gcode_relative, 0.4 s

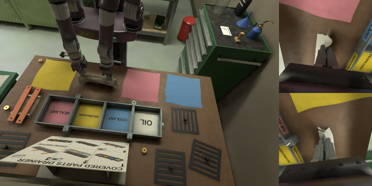R 372 -86 92, 1 0 -100, -100 0 -1, 9. L 377 83 93, 1 0 -100, 100 0 1, 8. Base. Camera 916 264 812, -53 2 -85, -9 99 8

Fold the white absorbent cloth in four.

T1 G91 G1 X-17.7 Y0.3 Z32.1 A0.0 B0.0 C0.0 S5.3
T2 G91 G1 X-17.5 Y-0.2 Z31.9 A0.0 B0.0 C0.0 S0.0
